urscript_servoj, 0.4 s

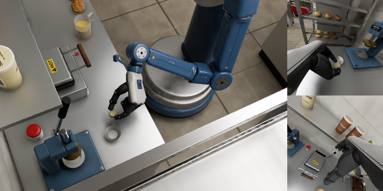R joints 113 12 -78 81 -106 96 -114, 768 85 594, 0 0 -100, 100 0 0, 136, tips 21 -15 175, 30 148 177, 6 149 178, -18 150 173, -40 147 146. L joints 6 20 -17 121 -32 -100 121, 678 388 81, 69 10 -71, 13 -99 -1, 15, tips 21 -40 176, 22 -90 178, 9 -63 90, -14 -59 80, -31 -59 72. Torso joints 455. Camera 910 888 1390, -26 -36 -90, -89 44 8
servoj([1.9641, 0.2114, -1.3570, 1.4092, -1.8449, 1.6833, -1.9858]) # right
rq_move(0) # right
set_thumb([0.021, -0.015, 0.175]) # right
set_index([0.030, 0.148, 0.177]) # right
set_middle([0.006, 0.149, 0.178]) # right
set_ring([-0.018, 0.150, 0.173]) # right
set_little([-0.040, 0.147, 0.146]) # right
servoj([0.0999, 0.3559, -0.2903, 2.1088, -0.5647, -1.7451, 2.1041]) # left
rq_move(227) # left
set_thumb([0.021, -0.040, 0.176]) # left
set_index([0.022, -0.090, 0.178]) # left
set_middle([0.009, -0.063, 0.090]) # left
set_ring([-0.014, -0.059, 0.080]) # left
set_little([-0.031, -0.059, 0.072]) # left
set_torso([0.455])

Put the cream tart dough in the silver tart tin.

servoj([1.9642, 0.2122, -1.3569, 1.4091, -1.8446, 1.6834, -1.9870]) # right
servoj([0.0732, 0.4064, -0.2068, 2.1133, -0.5153, -1.7199, 2.0989]) # left
rq_move(254) # left
set_thumb([0.022, -0.048, 0.174]) # left
set_index([0.023, -0.082, 0.176]) # left
set_middle([0.009, -0.064, 0.090]) # left
set_ring([-0.015, -0.060, 0.080]) # left
set_little([-0.030, -0.059, 0.072]) # left
